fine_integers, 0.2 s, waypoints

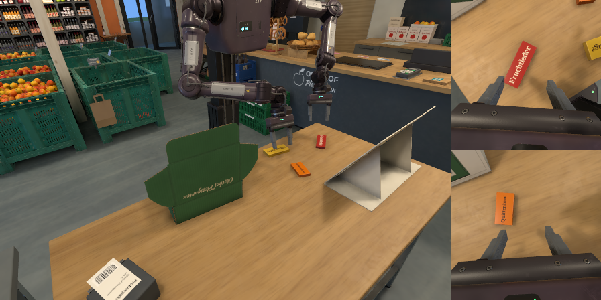R 432 -76 896, 36 -10 -93, -27 -96 0, 66. L 377 251 898, 30 -22 -93, -60 -80 0, 74. Base. Camera 1020 -778 1427, -70 48 -53, 59 81 -5
43212,-7592,89645,30045,-4106,5784,6640,37659,25078,89780,28164,-9479,5465,7411,0,0,0

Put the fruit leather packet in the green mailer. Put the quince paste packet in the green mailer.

45772,-3350,88577,29679,-5380,5697,7463,38440,26738,88588,26579,-12447,5152,7411,0,1,-1
